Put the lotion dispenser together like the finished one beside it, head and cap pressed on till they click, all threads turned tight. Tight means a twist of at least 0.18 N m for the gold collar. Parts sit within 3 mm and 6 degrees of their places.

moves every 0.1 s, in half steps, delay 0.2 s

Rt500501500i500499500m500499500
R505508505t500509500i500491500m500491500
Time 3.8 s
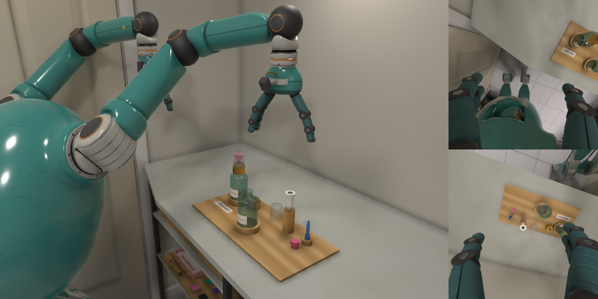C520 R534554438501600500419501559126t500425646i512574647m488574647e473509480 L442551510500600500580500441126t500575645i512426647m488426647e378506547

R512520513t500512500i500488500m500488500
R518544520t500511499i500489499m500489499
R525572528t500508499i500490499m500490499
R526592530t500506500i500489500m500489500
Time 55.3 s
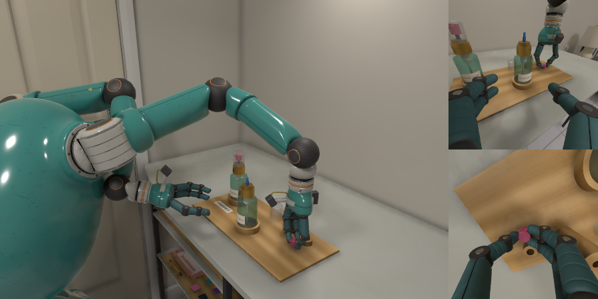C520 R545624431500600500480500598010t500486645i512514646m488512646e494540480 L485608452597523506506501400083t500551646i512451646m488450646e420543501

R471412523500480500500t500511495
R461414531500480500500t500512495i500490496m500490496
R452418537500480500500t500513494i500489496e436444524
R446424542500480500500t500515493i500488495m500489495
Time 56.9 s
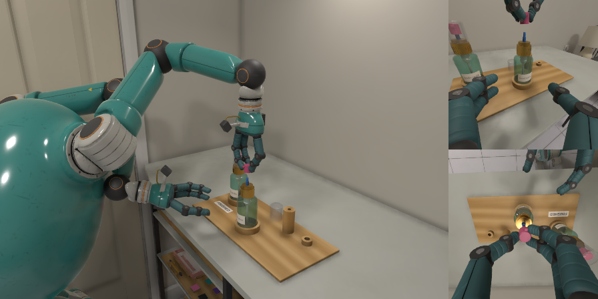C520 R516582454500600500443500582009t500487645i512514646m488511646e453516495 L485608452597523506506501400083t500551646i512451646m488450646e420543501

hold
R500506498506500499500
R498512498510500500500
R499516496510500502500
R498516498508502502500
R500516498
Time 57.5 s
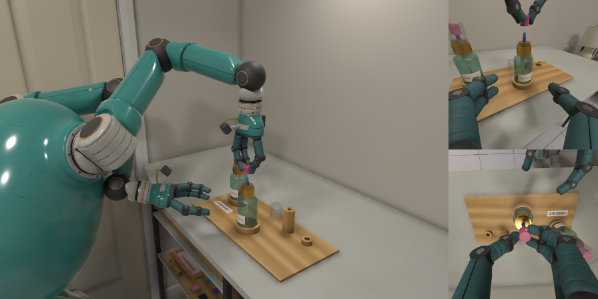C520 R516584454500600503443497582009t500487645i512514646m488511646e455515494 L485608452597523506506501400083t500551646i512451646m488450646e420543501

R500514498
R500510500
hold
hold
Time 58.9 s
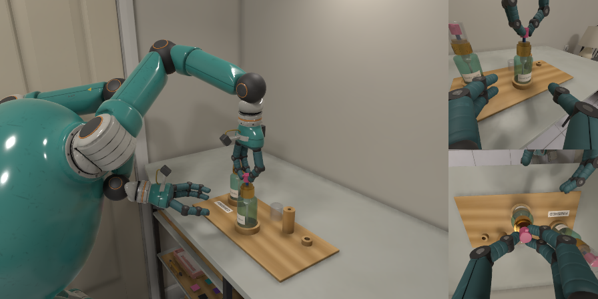C520 R516590453500600507444494582006t500488644i512514646m488510645e458516494 L485608452597522506506501400083t500551646i512451646m488450646e420543501

R500518500500500502500t500534477i500471485
R500506500i500470485m500472485
R500496500e495492497
R500486500m500472484
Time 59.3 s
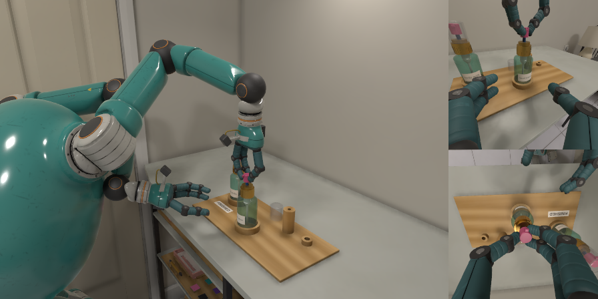C520 R516590453500600507443494582006t500489643i512514645m488510645e458516494 L485608452597523506506500400083t500551646i512451646m488450646e420543501

R498480500
R498480500
R500488500
R502496500t500533478i500470484m500472484
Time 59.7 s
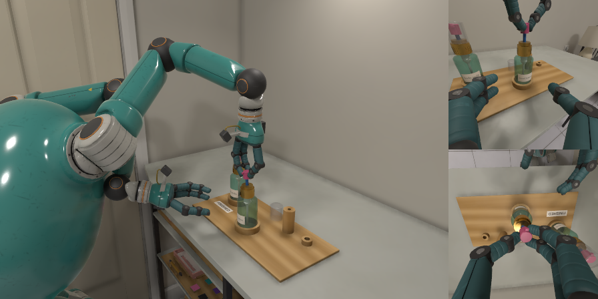C520 R516587453499600507444494582006t500489643i512514646m488510646e457514493 L485608452597523506506501400083t500551646i512451646m488450646e420543501

hold
hold
hold
R500508498505500503500t500532479
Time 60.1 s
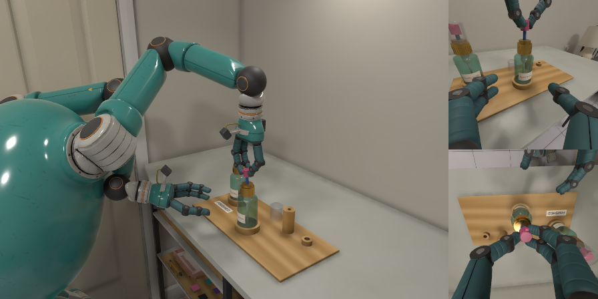C520 R516586453499600507444494582006t500489643i512514646m488510646e456514493 L485608452597523506506501400083t500551646i512451646m488450646e420543501

R502516498509500506500
R502516498507500504500
R500512500
R500508500
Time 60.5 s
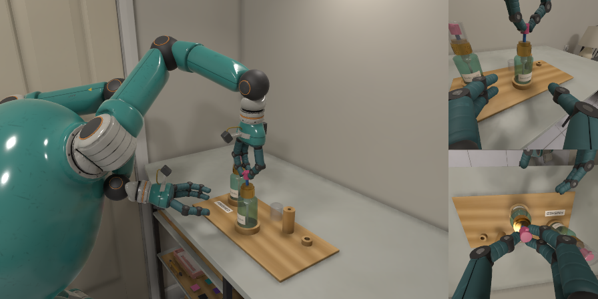C520 R516587453497599511444490582006t500489643i512514646m488510646e459513491 L485608452597523506506501400083t500551646i512451646m488450646e420543501

hold
R500500500
hold
Rt500525485i500477489m500479489
Rt500509496i500492497m500492497
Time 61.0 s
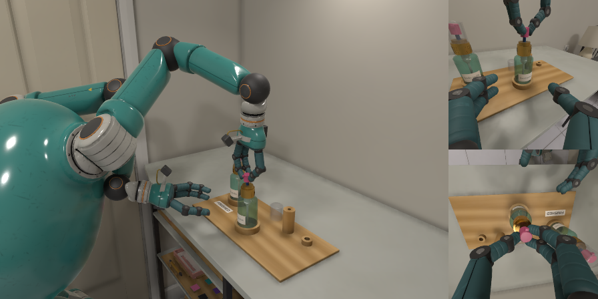C520 R516589453497599512444488582006t500489643i512514646m488510646e460514491 L485608452597523506506501400083t500551646i512451646m488450646e420543501

R500498500t500499500i500501500m500501500
Rt500498500i500502500m500502500
Rt500498500i500503500m500503500
R500496500t500497500i500504500m500503500
R500492500t500486501i500512500m500516500
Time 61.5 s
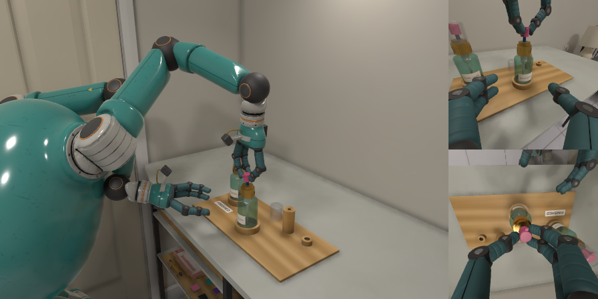C520 R516589453497599512444488582012t500486644i512517646m488512646e460513491 L485608452597523506506501400083t500551646i512451646m488450646e420543501

R500482500t500478501i500520500m500524500
R502474500t500476501i500522500m500525500
R511482506498496500500i500514500
R521500515496492499500
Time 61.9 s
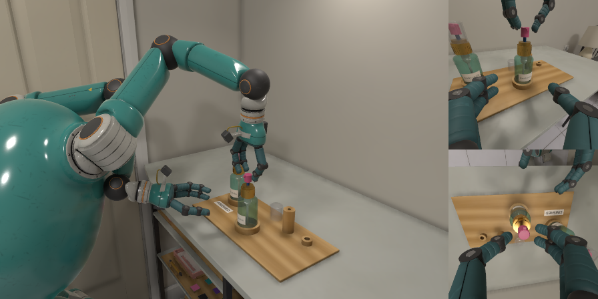C520 R516586453497599512444488582044t500469645i512531647m488530647e460513491 L485608452597523506506501400083t500551646i512451646m488450646e420543501

R536530524496486497500e517518506
R549554531495480497500e529530508
R554570534493476496500t500499500
R556578536493474496500
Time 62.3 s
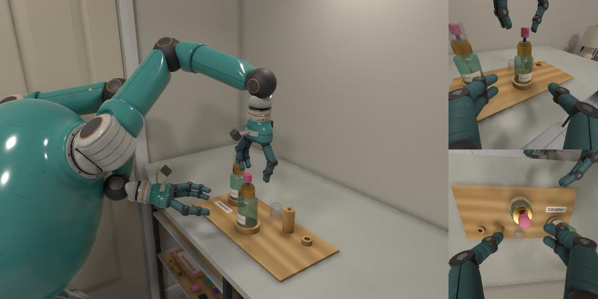C520 R521587456497599510439491579066t500458645i512541647m488541646e461514491 L485608452597523506506501400083t500551646i512451646m488450646e420543501

R552580533493474496500
R545574530493476494500
R530558521495482495500
R518540512496488497500
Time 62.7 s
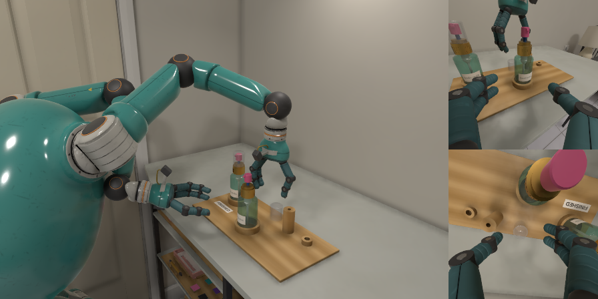C520 R534605464498600503423497564067t500457645i512541647m488542646e469526494 L485608452597523506506501400083t500551646i512451646m488450646e420543501

R509520506
R504508503
R500502500
hold
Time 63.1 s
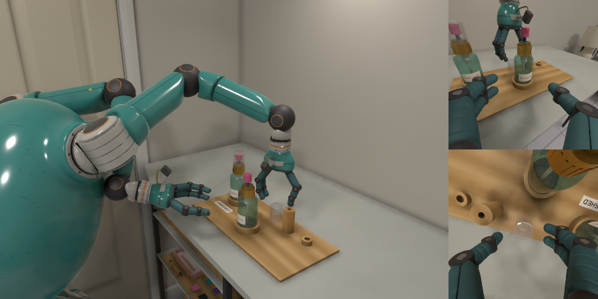C520 R538613467500600500419500558067t500457645i512541647m488542646e472533496 L485608452597523506506501400083t500551646i512451646m488450646e420543501

hold
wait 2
R500514500t500508500i500492500m500492500
R502530500t500512500i500488500m500488500
R502534500t500512500i500488500m500488500
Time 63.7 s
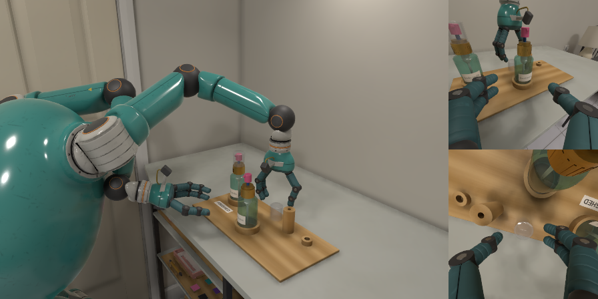C520 R538613467500600500419500559067t500457645i512541647m488542646e472533496 L485608452597523506506501400083t500551646i512451646m488450646e420543501

R502528500t500512500i500488500m500488500
R500518500t500512500i500488500m500488500e502500498
Rt500508500i500493500m500492500e500494498
Rt500505498i500496498m500496499
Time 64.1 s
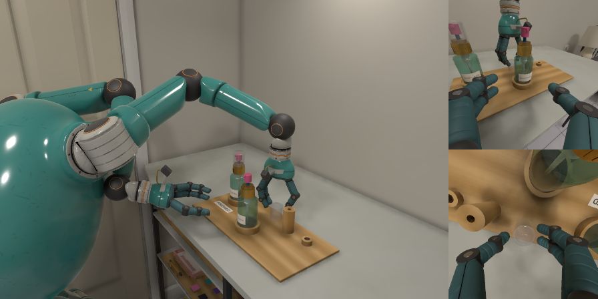C520 R538619467500600500419500559041t500470646i512529647m488529646e473536496 L485608452597523506506501400083t500551646i512451646m488450646e420543501

Rt500513495i500490496m500492497
Rt500520492i500484495m500486495
Rt500520492i500484495m500485495
Rt500521492i500483495m500484495
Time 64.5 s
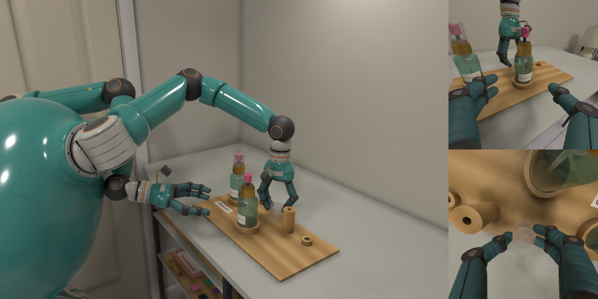C520 R538620467500600500419500559030t500476645i512523646m488523646e474536496 L485608452597523506506500400083t500551646i512451646m488450646e420542501

hold
R500496500
R500476500
R498452500
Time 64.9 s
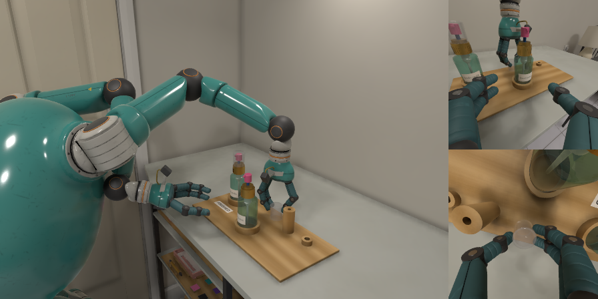C520 R538620467500600500419500559029t500477645i512523646m488523646e473536496 L485608452597523506506501400083t500551646i512451646m488450646e420542501

R495426497
R487404493
R478394487
R469396481
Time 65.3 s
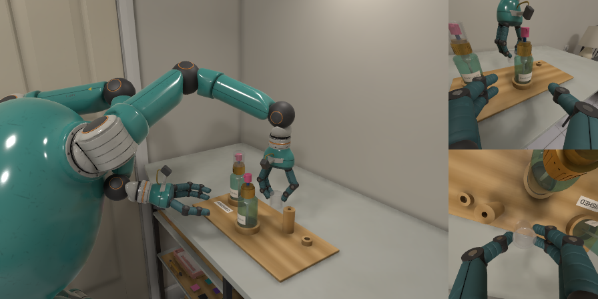C520 R537610466500600500419500558029t500477645i512523646m488523646e471531495 L485608452597523506506501400083t500551646i512451646m488450646e420542501

R456404475e456442487
R447412469e450444486
R438426463e451458492
R437444460e458484506
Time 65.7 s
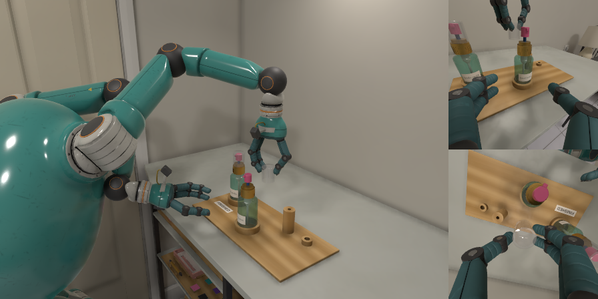C520 R529586461500600500419500558029t500477645i512523646m488523646e463518493 L485608452597523506506500400083t500551646i512451646m488450646e420543501

R451474471e471502510
R469500483
R486506491
R495502495
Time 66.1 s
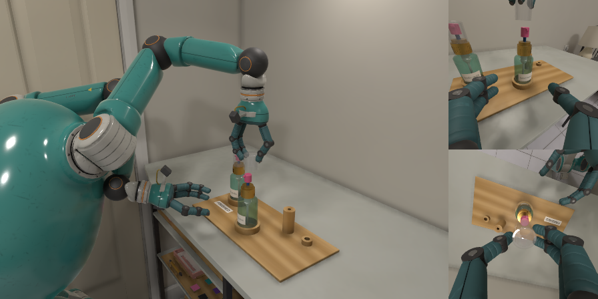C520 R517576454500600500419500558029t500477645i512523646m488523646e453513493 L485608452597523506506500400083t500551646i512451646m488450646e420543501

R498502498
hold
hold
hold
hold
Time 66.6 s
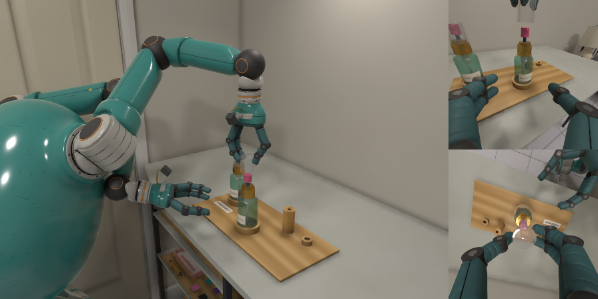C520 R516577453500600500419500558029t500477645i512523646m488523646e452513494 L485608452597523506506501400083t500551646i512451646m488450646e420543501

R502512500502500502500
R504522499
R504528499502500502500
R500528500
R498526500
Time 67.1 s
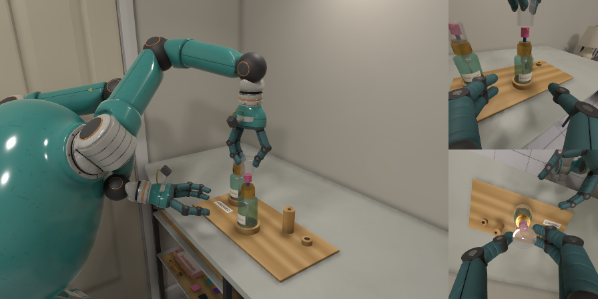C520 R516578453499600501419499558029t500477645i512523646m488523646e454514494 L485608452597523506506501400083t500551646i512451646m488450646e420543501

R500522500
R502514500
R500508500
hold
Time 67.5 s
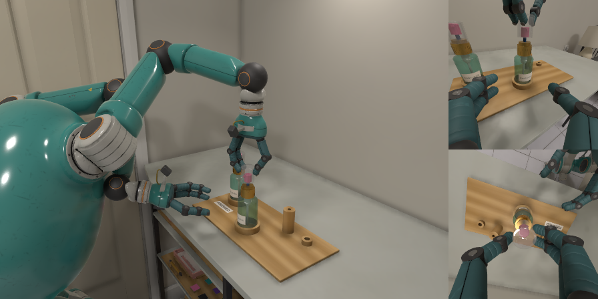C520 R516584453498600501419498558029t500477645i512523646m488523646e456516495 L485608452597523506506501400083t500551646i512451646m488450646e420543501

hold
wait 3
R500504500t500528487i500477491m500477491
R498512500t500530485i500475490m500475490
R498516498t500531485i500474490
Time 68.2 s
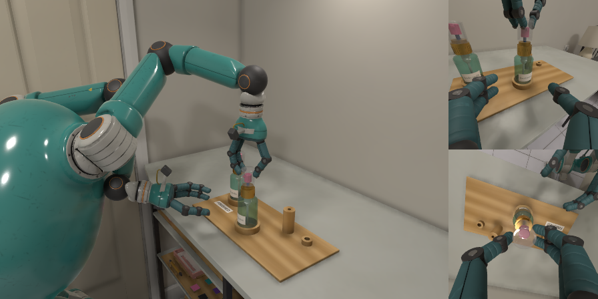C520 R516586453498600501419498558029t500477645i512523646m488523646e456517495 L485608452597523506506501400083t500551646i512451646m488450646e420543501

R500516498
R500516500m500474490
R500518500
R500522500
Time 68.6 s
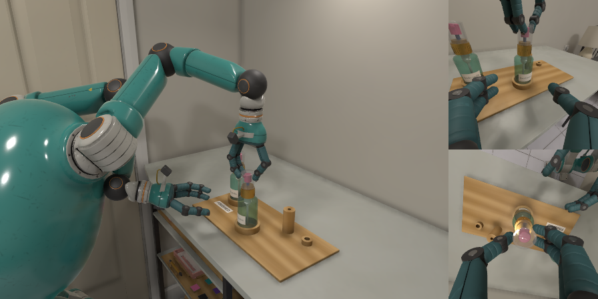C520 R516588453498600501419498558028t500478644i512523646m488523646e456518495 L485608452597523506506501400083t500551646i512451646m488450646e420543501

R500526500
R500526500m500475491
hold
R500514500
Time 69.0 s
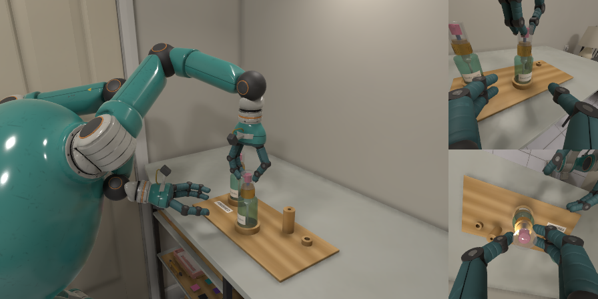C520 R516589453499600501419498558027t500478644i512522646m488523646e457518496 L485608452597522506506501400083t500551646i512451646m488450646e420543501

R500504500
R500496500e494492499
R500490500
hold
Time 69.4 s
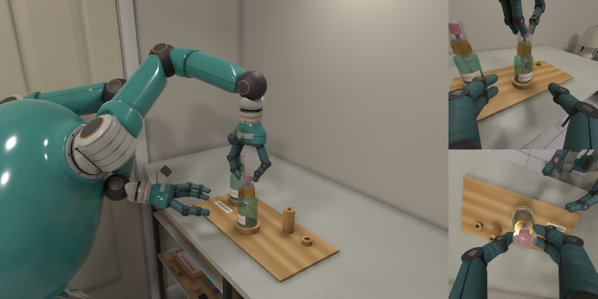C520 R516589453498600501419498558028t500478644i512523646m488523646e457518495 L485608452597523506506500400083t500551646i512451646m488450646e420543501

hold
hold
hold
R500498500
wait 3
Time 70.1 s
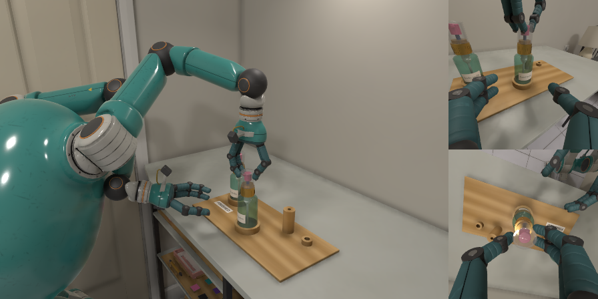C520 R516588453498600501419498558028t500478644i512523646m488523646e456517495 L485608452597523506506501400083t500551646i512451646m488450646e420543501

R500504500
R502506498
R502506498500500502500
R500502500
R498500500500500500500
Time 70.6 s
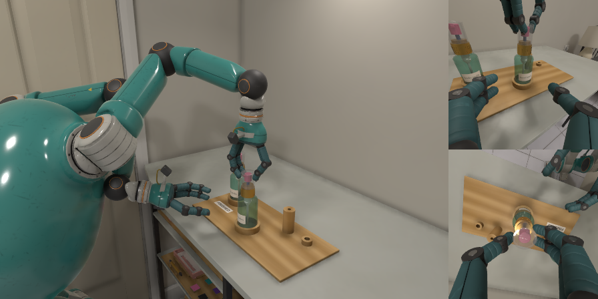C520 R516588453498600501419498558028t500478644i512523646m488523646e457517495 L485608452597523506506501400083t500551646i512451646m488450646e420543501

hold
hold
Rt500529486i500475490m500476490
Rt500515495i500488497m500488497
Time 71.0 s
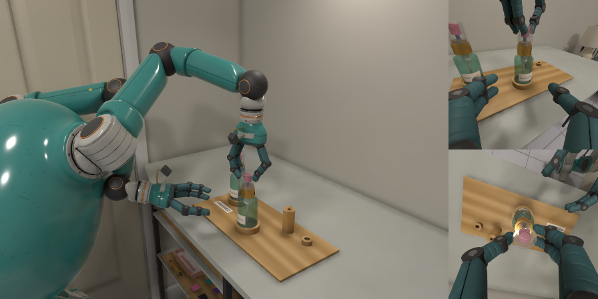C520 R516589453497600501419497558028t500478644i512523646m488523646e457518495 L485608452597523506506501400083t500551646i512451646m488450646e420543501

R500498500t500499500i500500501m500500501
Rt500499500i500501500m500502500
R500498500t500498500i500502500m500502500
R500496500t500497499i500503499m500503499
R500490500t500491500i500509499m500509499
R500482500t500485501i500515500m500514500
R500474500i500512500
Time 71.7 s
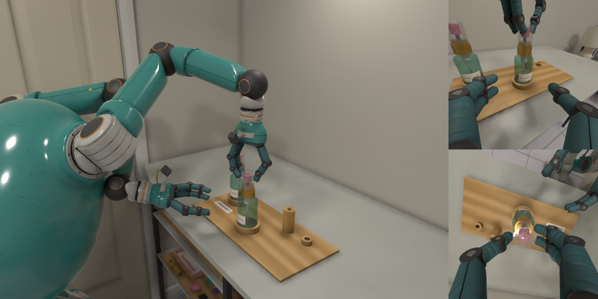C520 R516588453497600501419497558034t500475645i512526647m488526647e457517495 L485608452597523506506501400083t500551646i512451646m488450646e420543501

R496468499
R489462496
R471454490500500498500m500501500e474496505
R454448486t500499500e463500511
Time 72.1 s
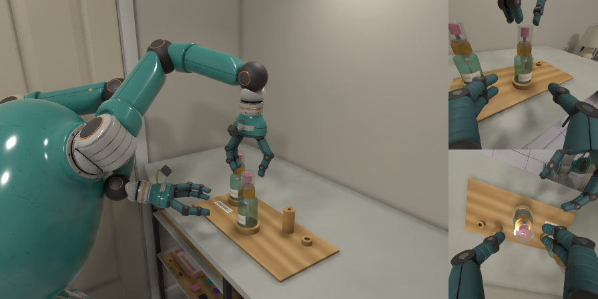C520 R516583453497600501419497558062t500460645i512539647m488539647e455515494 L485608452597523506506501400083t500551646i512451646m488450646e420543501

R444448484498500498500e460508514
R444452484e463504511
R454466486498500500500
R468478489
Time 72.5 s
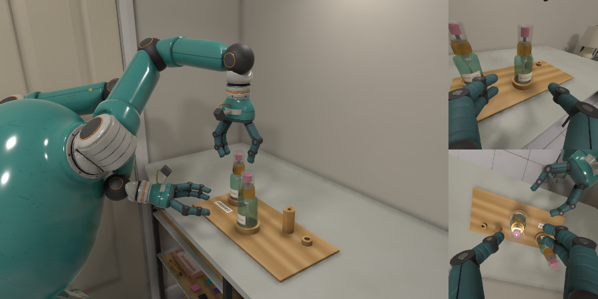C520 R509573450499600501419499558063t500459645i512540646m488540647e448515496 L485608452597523506506501400083t500551646i512451646m488450646e420543501

R483490494
hold
hold
hold
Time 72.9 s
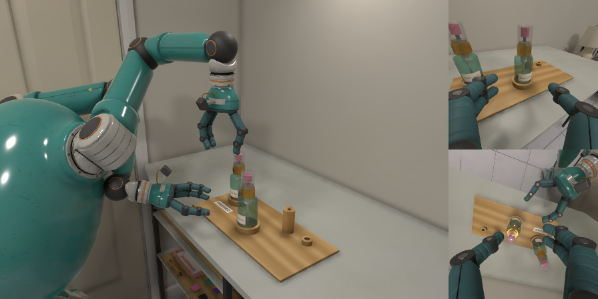C520 R500566447500600500419500558064t500459645i512540646m488540647e442514496 L485608452597523506506501400083t500551646i512451646m488450646e420543501

hold
hold
hold
hold
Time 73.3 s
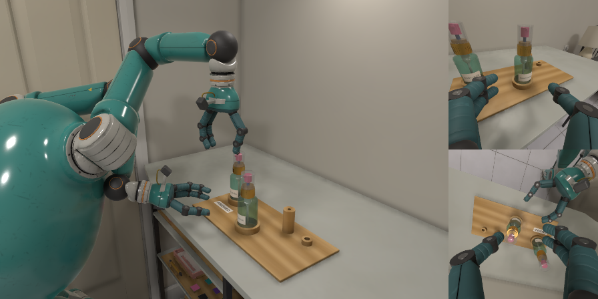C520 R500566448500600500419500558064t500459645i512540646m488540647e442514496 L485608452597523506506501400083t500551646i512451646m488450646e420543501

hold
hold
hold
hold
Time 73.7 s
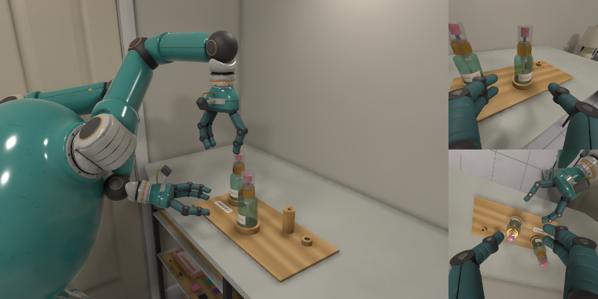C520 R500566448500600500419500558064t500459645i512540646m488540647e443514496 L485608452597523506506501400083t500551646i512451646m488450646e420543501

hold
hold
hold
hold
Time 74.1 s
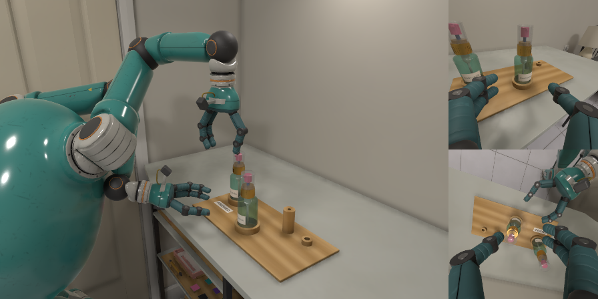C520 R500566448500600500419500558064t500459645i512540646m488540647e443514496 L485608452597523506506501400083t500551646i512451646m488450646e420543501

done
